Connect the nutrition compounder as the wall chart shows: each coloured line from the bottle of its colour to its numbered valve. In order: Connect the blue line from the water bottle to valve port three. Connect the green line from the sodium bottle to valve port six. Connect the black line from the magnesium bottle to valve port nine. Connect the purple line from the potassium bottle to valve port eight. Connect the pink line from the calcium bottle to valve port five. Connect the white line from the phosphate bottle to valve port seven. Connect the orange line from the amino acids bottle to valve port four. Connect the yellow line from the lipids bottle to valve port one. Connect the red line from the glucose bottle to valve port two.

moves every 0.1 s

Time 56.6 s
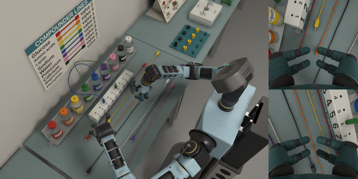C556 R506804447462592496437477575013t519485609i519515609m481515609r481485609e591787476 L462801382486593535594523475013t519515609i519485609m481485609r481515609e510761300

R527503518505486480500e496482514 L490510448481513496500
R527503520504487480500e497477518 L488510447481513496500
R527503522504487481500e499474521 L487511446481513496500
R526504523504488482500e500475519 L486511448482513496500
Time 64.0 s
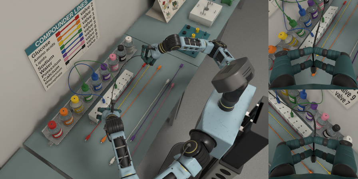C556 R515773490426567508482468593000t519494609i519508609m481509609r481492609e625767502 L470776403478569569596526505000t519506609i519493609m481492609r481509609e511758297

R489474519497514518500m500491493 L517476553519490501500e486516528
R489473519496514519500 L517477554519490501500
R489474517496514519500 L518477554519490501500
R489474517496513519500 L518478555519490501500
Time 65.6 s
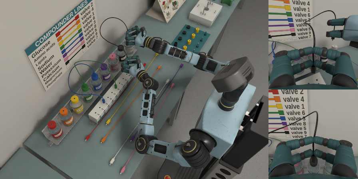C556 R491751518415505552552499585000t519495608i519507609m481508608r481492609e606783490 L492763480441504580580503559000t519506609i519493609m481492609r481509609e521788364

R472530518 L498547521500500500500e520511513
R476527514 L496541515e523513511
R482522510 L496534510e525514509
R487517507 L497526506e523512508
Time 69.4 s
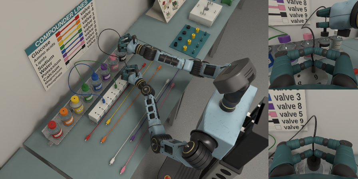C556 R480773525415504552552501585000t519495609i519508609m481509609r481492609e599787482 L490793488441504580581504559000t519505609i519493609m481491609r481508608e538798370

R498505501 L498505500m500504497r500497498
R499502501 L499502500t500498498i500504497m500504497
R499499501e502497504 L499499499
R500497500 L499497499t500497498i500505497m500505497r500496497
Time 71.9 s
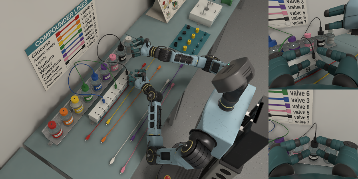C556 R498769512412512547546494589014t519485609i519515609m481515609r481485609e619787490 L501786474445512583584508554013t519515609i519485609m481485609r481515609e533802355

R518515473504485481500 L514508487481511499500
R518517475504485481500 L513510486481511499500
R520517477504485481500 L512510484481511499500
R521519480504485480500 L512511481481511499500
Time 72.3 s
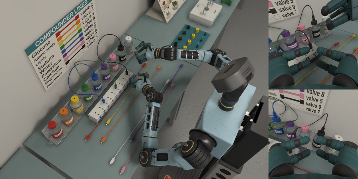C556 R506776502410532531525479595014t519485609i519515609m481515609r481485609e627779496 L506790469457533584590519539013t519515609i519485609m481485609r481515609e525797351

R522519481504485480500 L511511480481511498500e476482489
R523519483504485480500 L509511478481511498500
R525519485504485480500 L508511476480511498500
R527519487504485480500 L508512474480511499500
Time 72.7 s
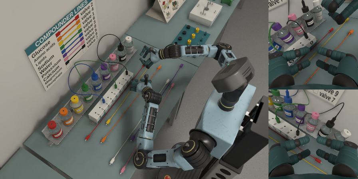C556 R514783497416551518503471596014t519485609i519515609m481515609r481485609e633771500 L509795461468552579594524522013t519515609i519485609m481485609r481515609e517792346

R529518488504485480500 L507511471481511499500
R531518489504485480500 L506510469481511499500
R532518491504485481500 L505509467481511498500
R534517494504485481500 L504509466480511498500
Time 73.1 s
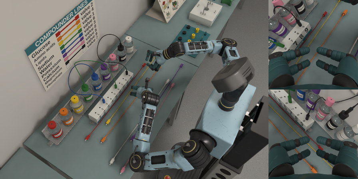C556 R523789494425566509482467593014t519485609i519515609m481515609r481485609e639764502 L512799452477567570596526506013t519515609i519485609m481485609r481515609e512787342

R536517496504485480500 L503509464480511498500
R537516498504485480500 L502508462480511499500
R538515499504485480500 L501507460481511499500
R539514502504486480500 L500506458481511499500
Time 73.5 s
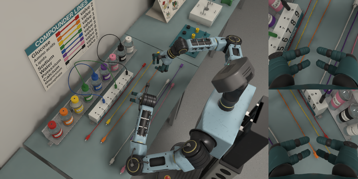C556 R538796493443582500456470585014t519485609i519515609m481515609r481485609e644759503 L513802437487583554596524485013t519515609i519485609m481485609r481515609e509783337

R540513504504486480500 L499505457480510498500e490484486
R542513506504486480500 L497504455480510498500e491483486
R542512508504485480500 L496504454480510499500e492484485
R543511510504485480500 L495504453480511499500
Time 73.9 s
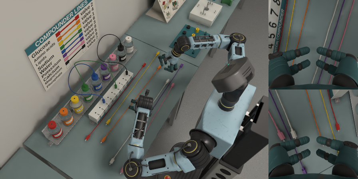C556 R552801495464593497436478574014t519485609i519515609m481515609r481485609e648754502 L512804421494594535593518469013t519515609i519485609m481485609r481515609e506778331

R543510512504486480500 L494503452480511499500
R544510515505486480500 L492503451480511498500
R544511516505486480500 L491503450481510498500
R541512517504486481500 L491505453482510499500
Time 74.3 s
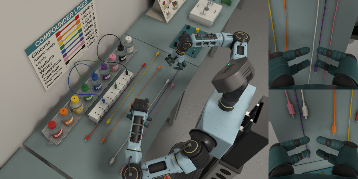C556 R568805501486599498421490561014t519485609i519515609m481515609r481485609e651751501 L510806404499599514589508454013t519515609i519485609m481485609r481515609e505773324

R536513516503488483500 L492508457483509499500e496482483
R526515513503492488500 L493512469487506499500e497485486
R515518509502496493500 L494515481
R507515505 L496513491
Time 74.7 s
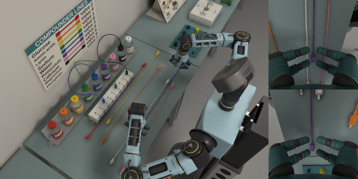C556 R576810505499600500415499553014t519485609i519515609m481515609r481485609e653750501 L507810394500600500585500448013t519515609i519485609m481485609r481515609e504769319

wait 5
L500500499
R500500500
hold
L501500500
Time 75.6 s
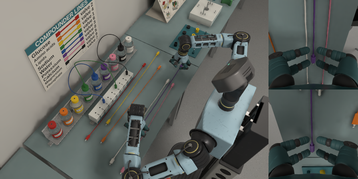C556 R576812506500600500415500553014t519485609i519515609m481515609r481485609e653751501 L507812393500600500585500448013t519515609i519485609m481485609r481515609e505769318

hold
hold
R501499499 L500500499
R501503498 L500503498
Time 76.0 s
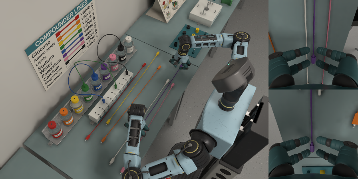C556 R576812506500600500415500553014t519485609i519515609m481515609r481485609e653751501 L507812394500600500585500448013t519515609i519485609m481485609r481515609e505769318

R502511496 L501512498501501500500
R503518495 L501519498
R502521496 L501522498
R501519498 L500520498500501501500
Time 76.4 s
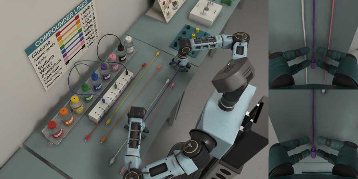C556 R577817505500600500415500553014t519485609i519515609m481515609r481485609e653752501 L507817393500600500585500447013t519515609i519485609m481485609r481515609e506771317

R500515499500499500500 L501515499
R501510499 L501510499
L504505498
L505503496
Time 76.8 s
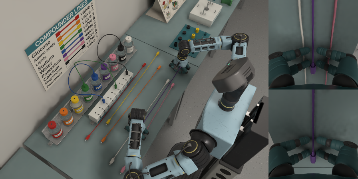C556 R577821505500600500415500552013t519485609i519514609m481514609r481486609e652753501 L507821393499600501584501446013t519514608i519485608m481485608r481514608e506772317

Lr500500501
Lt500501501i500500501
Rt500500501 Lm500500501
Lt500501502r500501502
Rm500501501r500499501 L501502499r500502502
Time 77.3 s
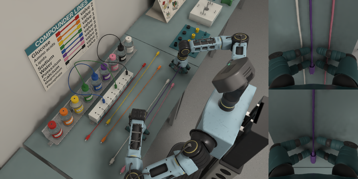C556 R577821505500600500415500552013t519486609i519514609m481514609r481486609e652753501 L508821393499600501584501446012t519514608i519486608m481486608r481513608e506772316

Rt500505501i500496501m500496501r500504501 Lt500496501i500504501m500504501r500496501
hold
Rt500505500i500495500m500495500r500505500 Lt500495500i500505500m500505500r500496500
Rt500505500i500495500m500495500r500505500 Lt500495500i500505500m500505500r500496500
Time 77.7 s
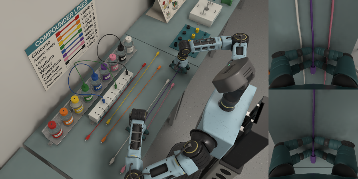C556 R577821505500600500415500552003t519491609i519510609m481510609r481490609e652753501 L508821393499600501584501446003t519509608i519490608m481490608r481510608e506772316

Rt500505500i500495500m500497500r500505500 Lt500496501i500504501m500500501r500500501
Rt500505500i500496500m500501500r500499500 Lt500496501i500504501
Rt500505500i500495500m500501500 Lt500495500i500505500
Rt500501499i500498499m500498499r500502499 Lt500495500m500499500
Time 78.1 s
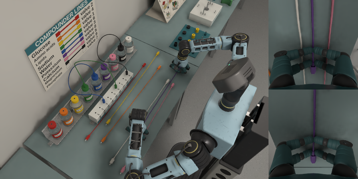C556 R577821505500600500415500552000t519494610i519508609m481511609r481490609e652753501 L508821393499600501584501446000t519506610i519492610m481489609r481510609e506772316

Rt500502498i500496497m500495497r500505497 Lt500499499i500502499m500503499r500498499
Ri500495496m500494497r500506497 Lt500497497i500505496m500506497r500495497
R500501499i500495497 L500502499
R500498499 L501499499i500505497
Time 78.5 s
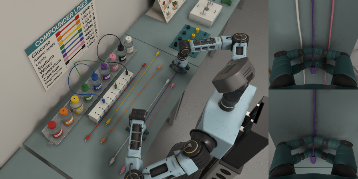C556 R577821505500600500415500552000t519494609i519508609m481509609r481491609e652753501 L508821393499600501584501446000t519506609i519492609m481491609r481509609e506772316

R500494499 L501495499
R500490498 L501490500m500504498r500496498
R500485498 L502486500t500498499i500504499m500502499r500497499
R500482497 L502483501
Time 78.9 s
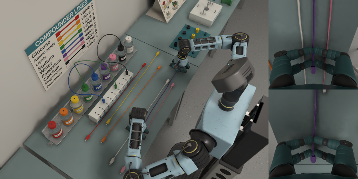C556 R577818504500600500415500552000t519494609i519508609m481509609r481491609e652752501 L508818393499600500584501446000t519506609i519492610m481491609r481509609e506771317

R500483497 L502484500i500504498
R500489498 L501489500m500503498
hold
hold
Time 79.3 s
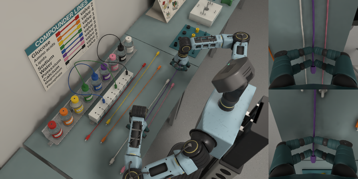C556 R576814504500600500415500552000t519494609i519508609m481509609r481491609e653751501 L509814393499600500584501446000t519506610i519492610m481490609r481509609e505770317

hold
R500492499500501500500 L500492499
R498484499499502501500t500504497i500493496m500493496r500507496 L499484500502499500500t500497497i500505496m500504497r500496497
R493475501499505506500t500506495i500491493m500491493r500510493 L495476503506497500500t500496497m500505497r500495497
R486471503498508510500i500490493m500490493 L492472505510494500500
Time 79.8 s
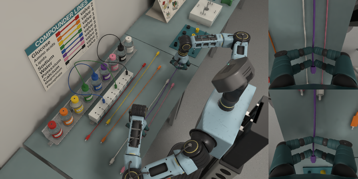C556 R575810504498600499416499554000t519494609i519508609m481509609r481491609e653750501 L508810394499600503585502447000t519506609i519492609m481491609r481509609e505769317

R480470503497511514500 L488470507514492500500
R475471503496512517500 L486471509517491500500
R472473503496513518500 L485472511518491500500i500506496
R471474502496513519500 L484474512518491500500t500496497i500507495m500506496r500494496
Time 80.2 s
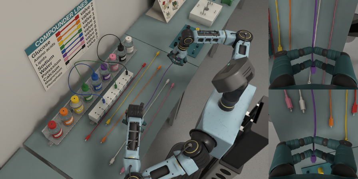C556 R567800505479598497426486566000t519494609i519507609m481509609r481492609e654748501 L503799397498598521590511458000t519506609i519492609m481491609r481509609e505766312

R470475501496514519500 L485475513518491500500t500495496m500507495r500493495
R469476499496514519500 L485476515518490500500t500494496i500508494m500508495
R467476497496514519500 L485476517519490500500i500509493m500509494r500492494e503495489
R466476496496513519500 L485476518519490500500t500494495i500510492m500509493r500491493
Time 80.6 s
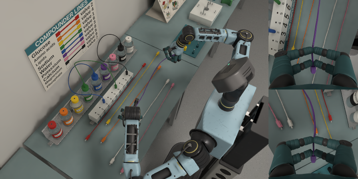C556 R555791506458591498442476578000t519494609i519507609m481509609r481492609e654747501 L498791403495591541594518471000t519505609i519492609m481491609r481508609e507764308

R466476495496513519500 L485476519519491500500t500494495m500509493
R466476494496513519500 L486475521518491500500
R465476493496514519500 L487476522518490500500
R465476492496514519500e489506504 L487475524519490500500
